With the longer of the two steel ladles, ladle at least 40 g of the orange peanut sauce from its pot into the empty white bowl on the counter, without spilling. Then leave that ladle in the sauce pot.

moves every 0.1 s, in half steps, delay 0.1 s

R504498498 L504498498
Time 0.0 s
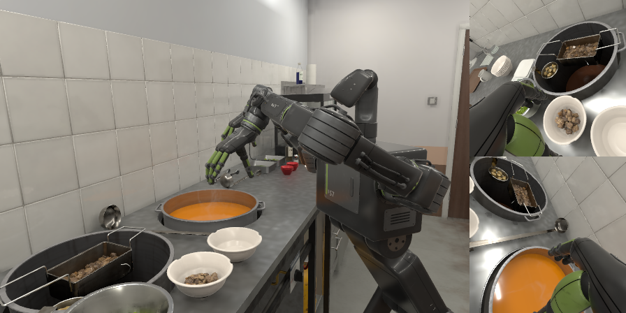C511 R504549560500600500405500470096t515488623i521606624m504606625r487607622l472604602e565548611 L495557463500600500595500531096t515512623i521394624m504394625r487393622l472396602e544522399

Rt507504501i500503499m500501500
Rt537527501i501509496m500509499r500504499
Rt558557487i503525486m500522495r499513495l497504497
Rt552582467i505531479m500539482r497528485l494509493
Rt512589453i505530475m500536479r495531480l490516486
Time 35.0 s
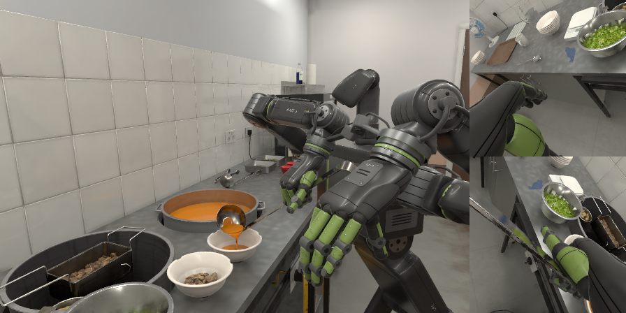C511 R536567417516598493404514477000t562598579i522535564m505537570r489538576l470542546e520513497 L535557349501600500595499531096t515512623i521394624m504394625r487393622l472396602e620552351

Re507498492
R504496503
hold
hold
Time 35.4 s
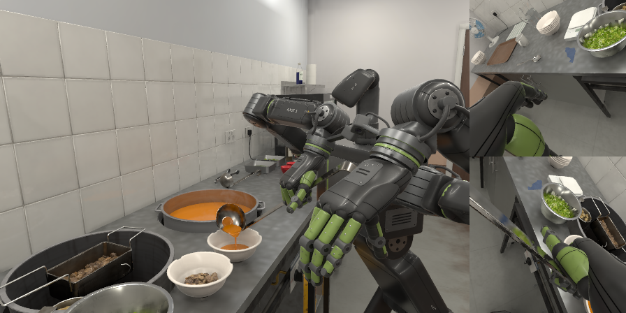C511 R536567417515599493404513477000t562598579i522535564m505537570r489538576l470542546e520513496 L535557349500600500595500531096t515512623i521394624m504394625r487393622l472396602e620552351

hold
hold
hold
R499496507
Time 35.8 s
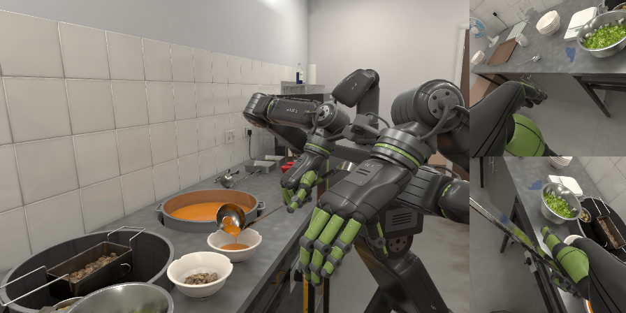C511 R536567417515599493404513477000t562598579i522535564m505537570r489538576l470542546e520513496 L535557349500600500595499531096t515512623i521394624m504394625r487393622l472396602e620552351

hold
hold
R502496504506500503500
hold
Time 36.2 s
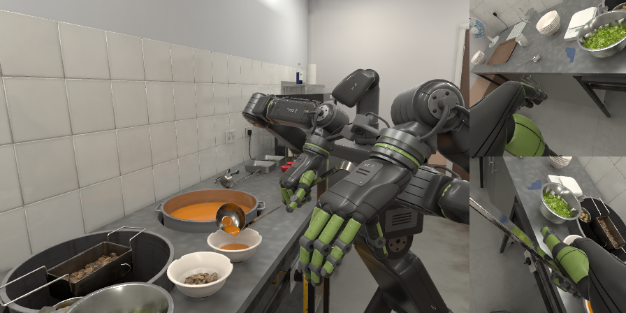C511 R536567418515599494404513477000t562598579i522535564m505537570r489538576l470542546e520513496 L535557349500600500595499531096t515512623i521394624m504394625r487393622l472396602e620552351

R502496504504500503500
R497488506501502502500
R491476509496504502500
R483458515491506500500e501474533
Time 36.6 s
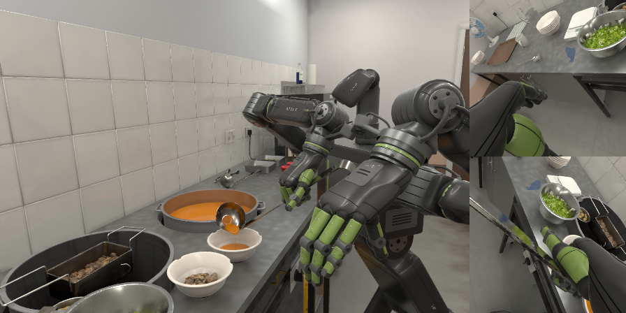C511 R535565418515598491403513478000t562598579i522535564m505537570r489538576l470542546e519513498 L535557349500600500595499531096t515512623i521394624m504394625r487393622l472396602e620552351

R476440519486508498500e505462549
R470426525483510498500e499468559
R466420531480512497500e490480564
R465418536478512498500e486486568
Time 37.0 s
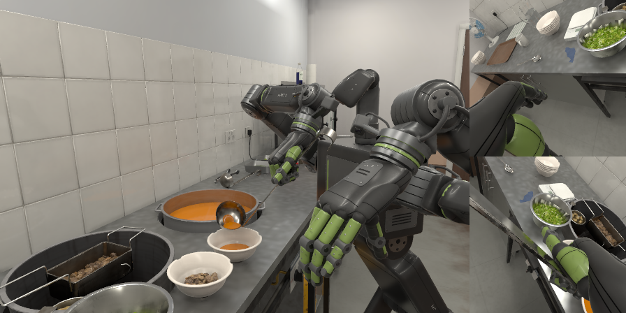C511 R528550422517595474402513483000t562598579i522535564m505537570r489538576l470542546e518506512 L535557349500600500595500531096t515512623i521394624m504394625r487393622l472396602e620552351

R463420542478512496500e489488571
R463422546478512496500e490492573
R467426549478512498500e491498570
R468430551478512498500e495500568
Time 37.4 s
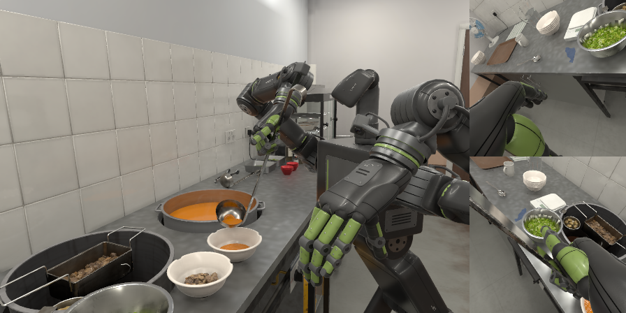C511 R520533431517587453402514490000t562598579i522535564m505537570r489538576l470542546e515505528 L535557349500600500595499531096t515512623i521394624m504394625r487393622l472396602e620552351

R469436550480512497500e496502565
R476450541486510498500e499502550
R486468530491506500500e500504534
R487482523498506501500e500502522
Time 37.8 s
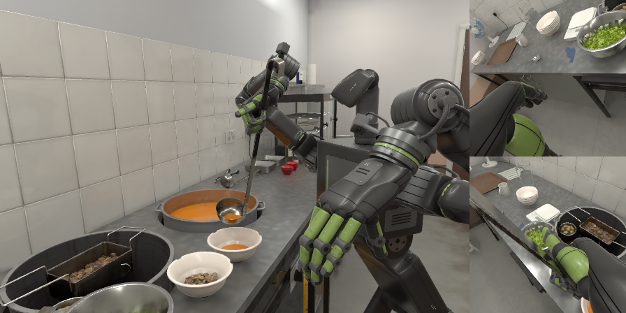C511 R515523440516579440401515494000t562598579i522535564m505537570r489538576l470542546e514506540 L535557349500600500595499531096t515512623i521394624m504394625r487393622l472396602e620552351

R485490523503508501500e502500517
R474494536504512503500e502500526
R461494552503518505500e505502536
R450490569504524507500e506504546
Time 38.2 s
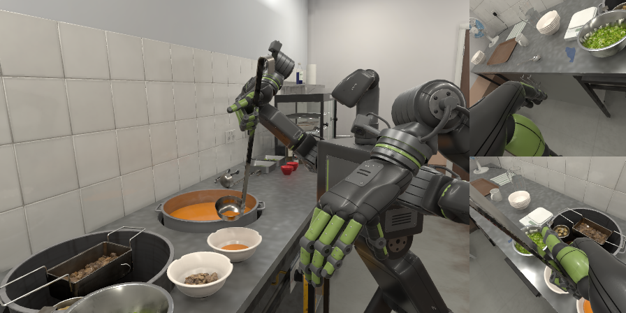C511 R508521447509578438401514503000t562598579i522535564m505537570r489538576l470542546e515507546 L535557349500600500595499531096t515512623i521394624m504394625r487393622l472396602e620552351

R442492580506528508500e508506550
R437492582506528508500e508508550
R437494582505528506500e510510549
R437494582505528506500e510512549
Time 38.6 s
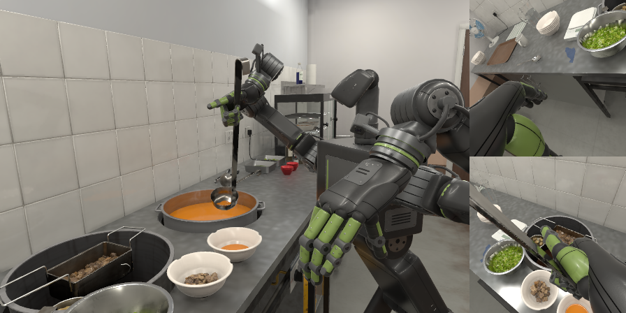C511 R494520464493579439403510524000t562598579i522535564m505537570r489538576l470542546e517510558 L535557349500600500595500531096t515512623i521394624m504394625r487393622l472396602e620552351

R439496583506528508500e509516547
R439498583505526509500e508518546
R440500585504526507500e510520545
R441504587505526506500e510520542
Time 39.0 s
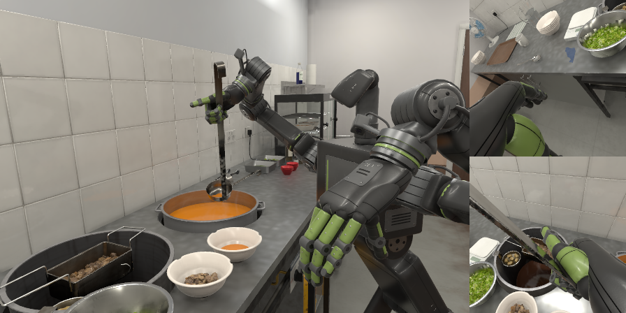C511 R480521483477578442410505543000t562598579i522535564m505537570r489538576l470542546e519514569 L535557349500600500595500531096t515512623i521394624m504394625r487393622l472396602e620552351

R443506586505526506500e509522538
R445508585505526506500m500501495e508522537
R445514585505524504500e508526537
R445518585505524504500e508530537
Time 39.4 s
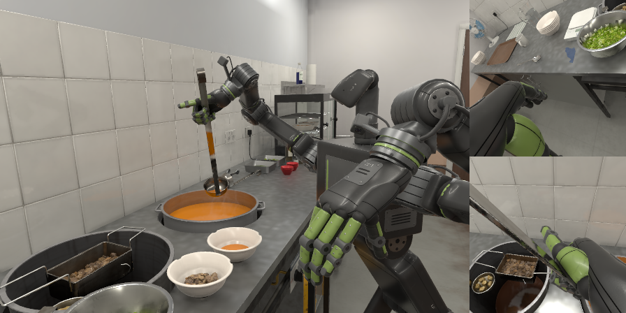C511 R466523502464578449419501559000t562598579i522535564m505537570r489538576l470542546e521520578 L535557349500600500595500531096t515512623i521394624m504394625r487393622l472396602e620552351

R447522584505524504500l500501499e509530534
R448528583505524506500e509532534
R452534581505522506500e509534534
R455544578505520504500e510536533
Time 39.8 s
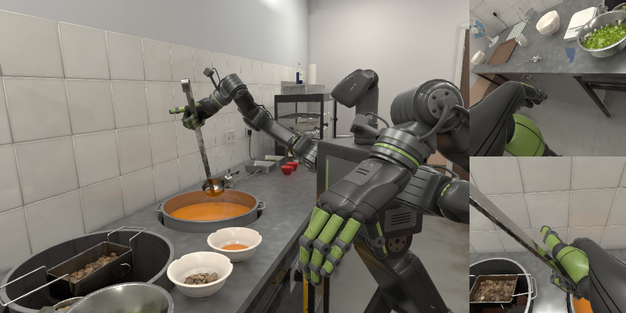C511 R454531521452577457431497572000t562598579i522535564m505537570r489537575l470542545e523528586 L535557349500600500595500531096t515512623i521394624m504394625r487393622l472396602e620552351

R457554574502520504500r500500496e507544530
R464566566504518503500
R471576558504514503500m500501495
R479586542504510503500
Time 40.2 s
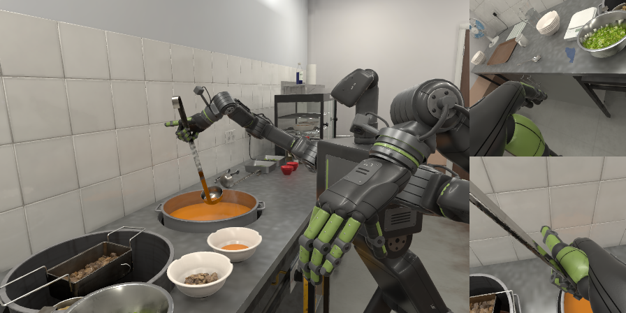C511 R445546536445575464441496581000t562598579i522535563m505537570r489537575l470542545e525538592 L535557350501600500595499531096t515512623i521394624m504394625r487393622l472396602e620552351

R486592530503508501500
R493594517
R499594507
R504590498504502498500e504516507
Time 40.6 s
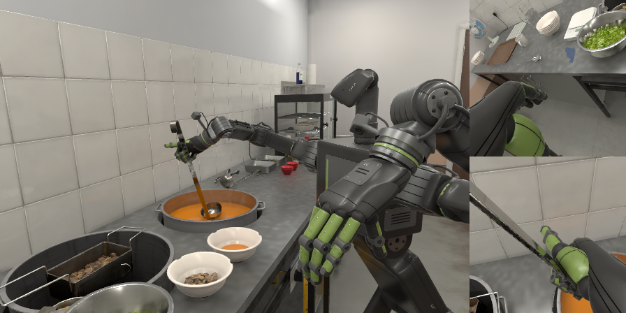C511 R442567540443575466444494583000t563597579i522535563m505536569r489537575l470542545e527547596 L535557350500600500595499531096t515512623i521394624m504394625r487393622l472396602e620552351

R502588495
R500582491
R499580489
R497570486
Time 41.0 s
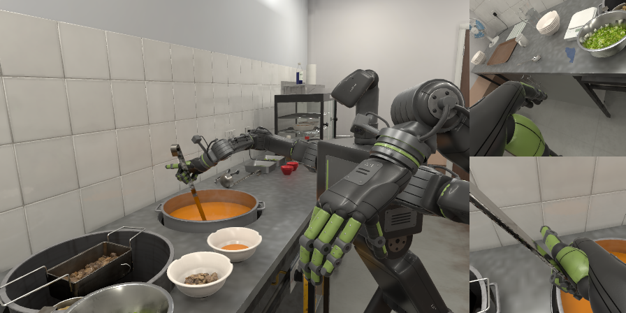C511 R442586538443576468445494583000t563597579i522535563m505536569r489537575l470542545e525550596 L535557350500600500595500531096t515512623i521394624m504394625r487393622l472396602e620552351

R497562481
R498554479500500500500
R497548477e476500481
R495536478
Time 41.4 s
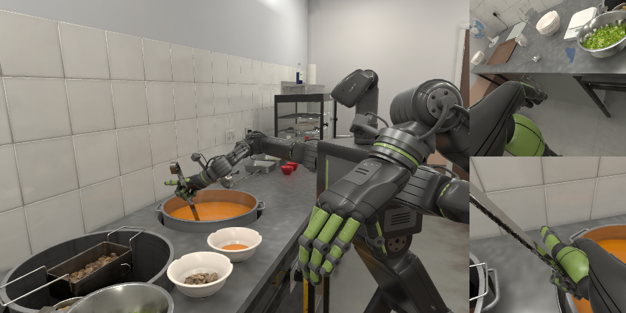C511 R441600533443575467444494583000t563597579i522535563m505536569r489537575l470542545e521553592 L535557350500600500595500531096t515512623i521394624m504394625r487393622l472396602e620552351

R497524481
R499512489
R501502497501500497500
R503496501
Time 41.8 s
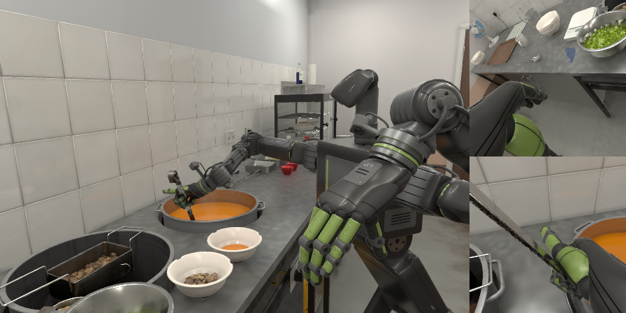C511 R440603530443575467445494583000t563597579i522535563m505536569r489537575l470542545e518553589 L535557349501600500595499531096t515512623i521394624m504394625r487393622l472396602e620552351

R504494503501500497500
R503496501
Ri500498502m500498504r500500506
Ri500498504m500502509r500503508
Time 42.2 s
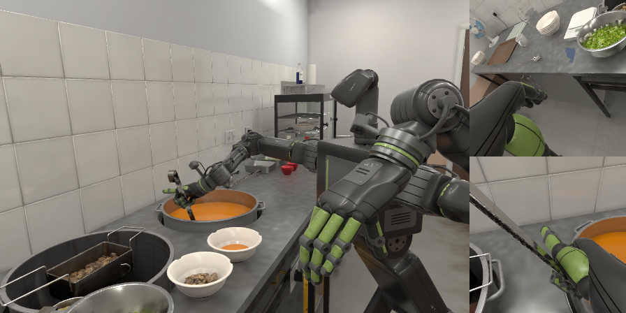C511 R440603530443575466444495583000t563597579i522534564m505536570r489537576l470542545e518553589 L535557350500600500595500531096t515512623i521394624m504394625r487393622l472396602e620552351

Ri501499506m501502509r500504508
Ri502501509m500503509r499505509
Ri502502509m500503509r500505508
R502500504498500501500i501502509m499504509r500506508
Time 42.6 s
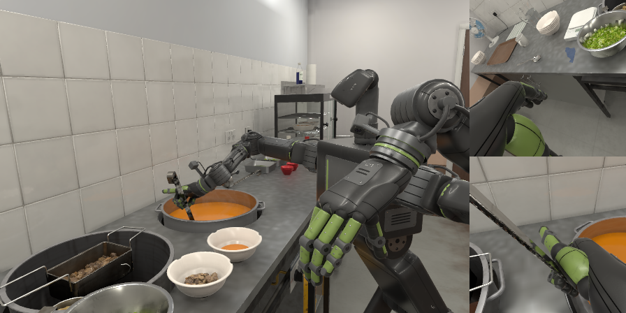C511 R440603530444576467444495583000t565596580i523534574m505538582r488542587l470542545e518553589 L535557349500600500595500531096t515512623i521394624m504394625r487393622l472396602e620552351

Ri500503509m500505509r501507508
Ri499504509m500505509r501507508
R503498501i499504509m500506509r501508507
Ri499505508m500507509r501508507
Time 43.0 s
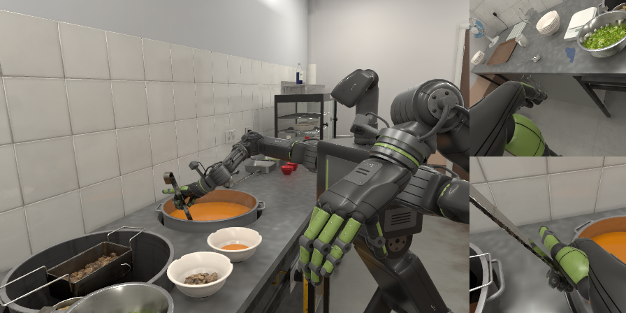C511 R440603531443575466445495583000t565596580i523538585m505544594r489550597l470542545e518553589 L535557349500600500595500531096t515512623i521394624m504394625r487393622l472396602e620552351

Ri499506508m500507508r501509507
Ri499506508m500508508r500509506
Ri499507508m500509508r499510506
Ri499507508m500509507r499511505
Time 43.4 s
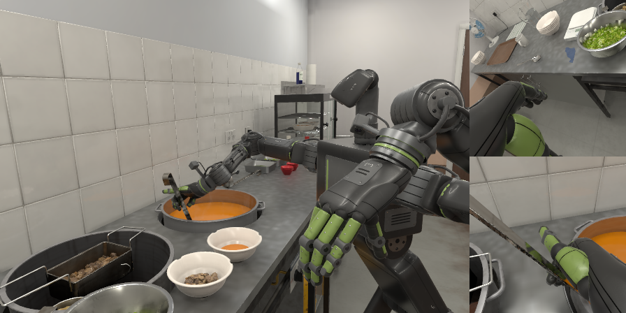C511 R440603530443575466445495583000t565596580i522545595m505554604r490562605l470542545e518553589 L535557349500600500595499531096t515512623i521394624m504394625r487393622l472396602e620552351

Ri499508507m500510507r499511505
Ri500509507m500510506r500511504
R502498499i500508506m500511506r499510503
Ri500506505m499512505r500507503
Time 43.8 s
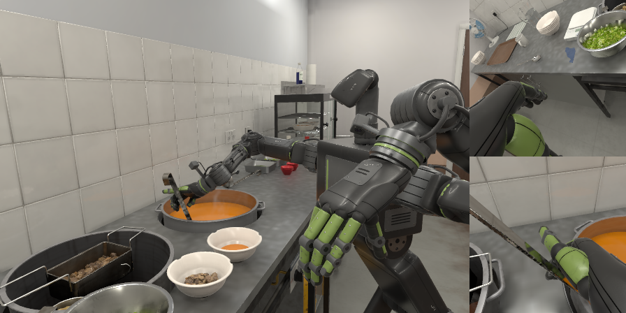C511 R440603530443575466444495583000t565596580i521555604m505567613r489575611l470542545e518553589 L535557350500600500595500531096t515512623i521394624m504394625r487393622l472396602e620552351

Ri500504504m499512504r499505503
Ri500503504m499512504r500503503
Ri500503504m500513503r500504503
Ri500503504m500512502r500504502
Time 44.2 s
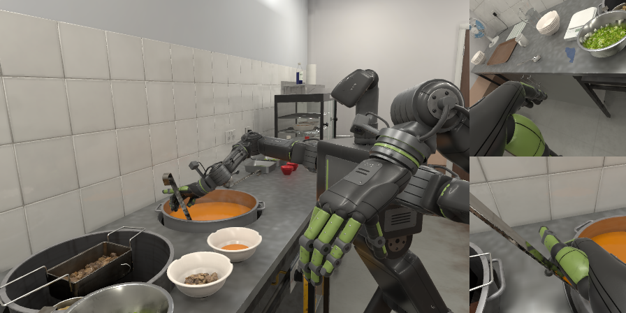C511 R440603530443575466444495583000t565596580i521560609m504582618r488581615l470542545e518553589 L535557349500600500595500531096t515512623i521394624m504394625r487393622l472396602e620552351

Ri500503503m500510502r500504502
Ri500503503m500506502r500504502
Ri500503503m500504502r500504502
Ri500503503m500504502r500504502
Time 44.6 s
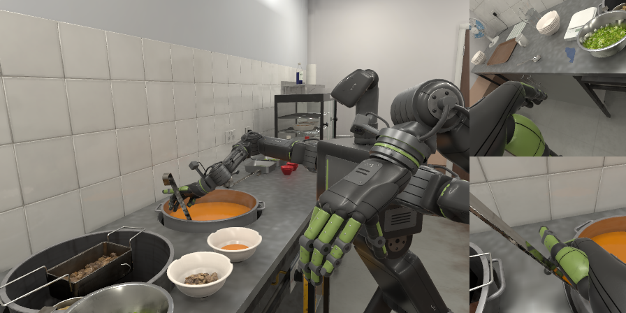C511 R440603530443575466444495583000t565596580i521564613m504592621r488587618l470542545e518553589 L535557349500600500595500531096t515512623i521394624m504394625r487393622l472396602e620552351

R501496502i500503503m500504502r500504502
R500494509i500503503m500504502r500504502
R499490516i499503503m500504502r500504501
R501484524i499503503m500504502r500505501
